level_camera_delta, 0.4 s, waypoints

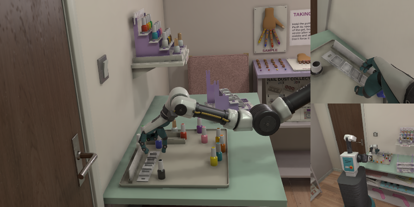R -54 633 1368, 0 100 0, -99 0 15, 50, tips 15 14 124, 23 79 125, 6 79 126, -10 40 66, -21 39 59. Base. Camera 691, -3 31 95, 100 8 0

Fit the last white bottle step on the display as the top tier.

R495517492500504500501t500499500i500500500m500500500r500500500l500500500 B500500500
